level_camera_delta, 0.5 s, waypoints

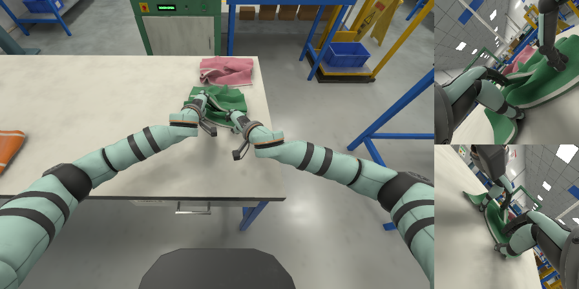R 48 484 407, -21 87 45, -36 -50 79, 26, tips 13 20 105, 18 59 106, 3 59 106. L -46 474 475, 9 87 49, -15 50 -85, 70, tips 13 2 105, 18 -80 105, 4 -80 106. Base. Head 0 46. Camera 1307, 0 83 56, 100 0 0

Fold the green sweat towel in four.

R500498497500500500513t500491500i500509500m500509500 L499502498500500500493t500496500i500505500m500504500 B500500500 E500499
